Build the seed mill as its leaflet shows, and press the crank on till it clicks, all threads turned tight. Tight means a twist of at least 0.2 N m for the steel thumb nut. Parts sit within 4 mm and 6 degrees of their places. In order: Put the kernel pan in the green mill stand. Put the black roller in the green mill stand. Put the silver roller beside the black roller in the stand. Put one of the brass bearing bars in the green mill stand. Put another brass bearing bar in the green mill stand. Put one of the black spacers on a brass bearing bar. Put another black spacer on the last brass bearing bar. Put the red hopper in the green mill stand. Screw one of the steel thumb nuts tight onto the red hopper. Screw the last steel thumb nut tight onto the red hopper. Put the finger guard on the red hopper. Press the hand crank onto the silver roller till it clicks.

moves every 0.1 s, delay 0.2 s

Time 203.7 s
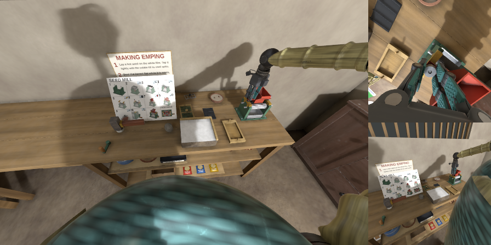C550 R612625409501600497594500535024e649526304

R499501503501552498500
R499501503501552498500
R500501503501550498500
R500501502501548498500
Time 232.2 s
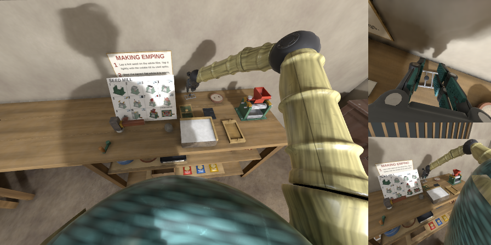C550 R515648462489578561598500518031e584538347

R501508502500501500500
R500511503
R500514502
R501515501
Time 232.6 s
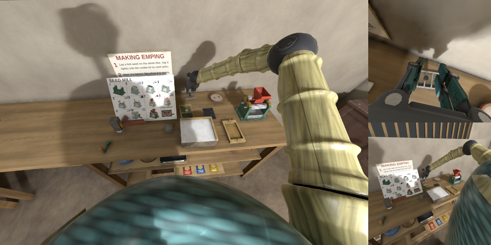C550 R516650463489578561598500517036e583539347

R501512501
R500509500
R499506500
R499504500
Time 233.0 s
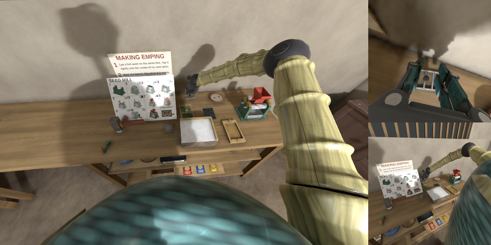C550 R516656463489578561598500517036e582544348

hold
hold
hold
R500500500500500500464
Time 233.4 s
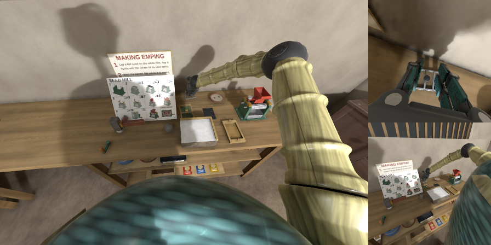C550 R516657463489578561598500517036e582545349

hold
hold
hold
hold
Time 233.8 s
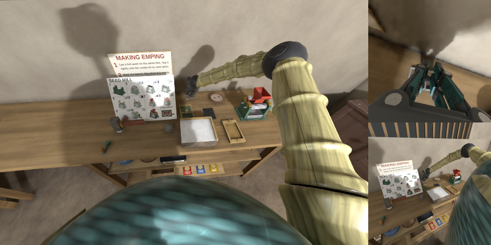C550 R516658464489578561598500517013e582545349

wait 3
R500496499
R500491499
R502485499500501500500
R504480498499502500500
R510477495498504500500
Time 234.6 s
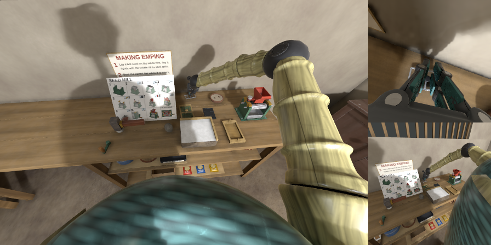C550 R516656463489578561598500517013e582544348

R516475491497507501500
R522475488495510502500
R526476486494513502500
R531478485493515502500
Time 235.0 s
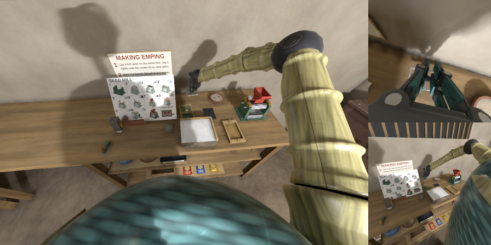C550 R520647461493579560599501511013e586537346

R534479483493516501500
R536480482493517501500e513478487
R536481481494518501500
R536480482495518500500
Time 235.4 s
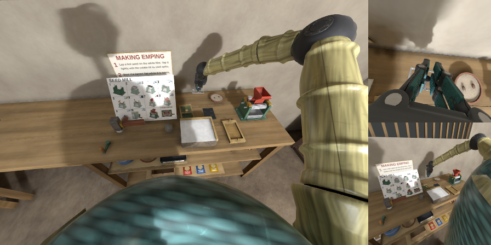C550 R533637455502584554599504489013e594528340

R536480482496518500500
R537480482497518500500
R537480481497518499500
R537480481497519499500
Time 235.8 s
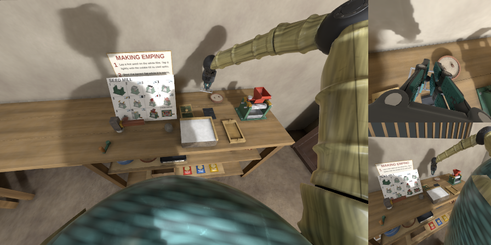C550 R549628447514588546593504463013e600518334

R536480481498519498500
R536480482498519498500
R536480482497518497500
R535480482497518497500
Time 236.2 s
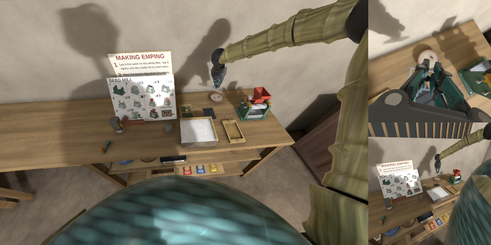C550 R565619438526589538580502439013e605510327

R535480482497519497500
R535481482498519496500
R536482482499518496500
R536485482499518495500
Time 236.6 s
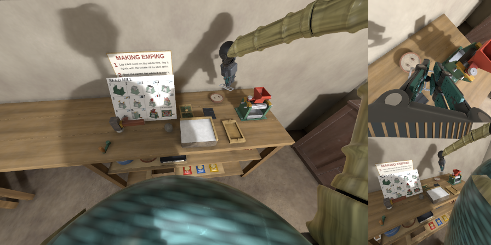C550 R580611430538589526560498420013e608503321

R535487482500518495500
R535491482501518494500
R536493482502517493500
R535497483503516493500
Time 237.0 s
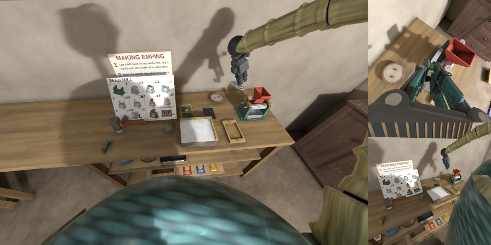C550 R596604423548586514537495407013e609498317

R533499484503516493500
R528501486502514494500
R522503489501511495500
R515505492501507496500
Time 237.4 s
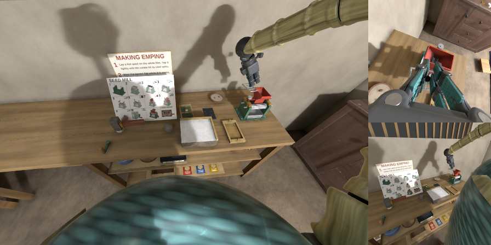C550 R611603415558581505513496401013e610495314

R510505494501505497500
R505503497
R502502499
hold
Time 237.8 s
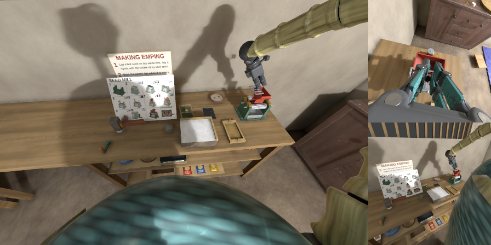C550 R618604411563578499501498400013e609495314

hold
hold
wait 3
R502500499501501500500
R506500499
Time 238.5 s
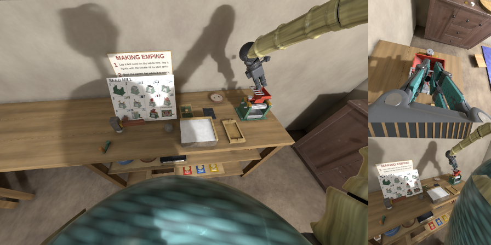C550 R619605411563577498500498400013e609496314

R511500500
R514500500500501500500
R516501500
R516501501501501500500
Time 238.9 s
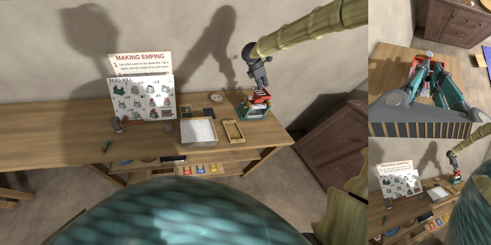C550 R623605411563577498499499400013e611496314

R513502501
R510503500
R507505500
R504506500
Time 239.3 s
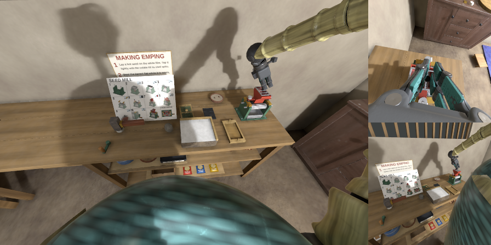C550 R629606411563578498497499400013e614497313

R502508499500501500500
R501508500
R501508500
R501508501
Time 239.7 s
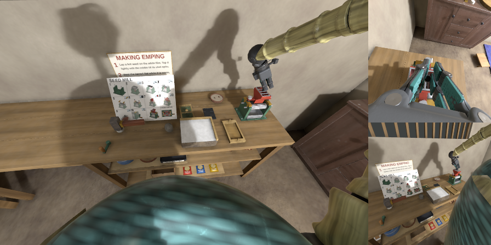C550 R631608411563578499497502400013e616498313

hold
hold
R501505501
R501503501
R501500501
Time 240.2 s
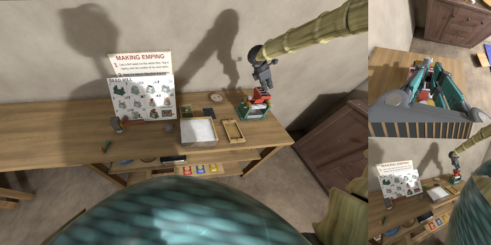C550 R631608411563578499497502400013e616498313

R501498501
R501496500
R501495500
R500495500
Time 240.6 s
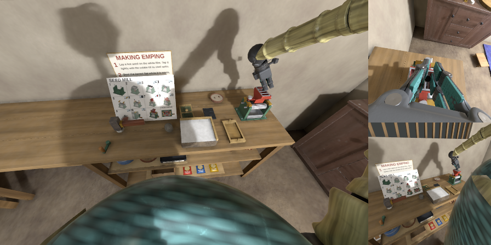C550 R630607411563578498497500400013e615498313

R500496500
hold
hold
hold
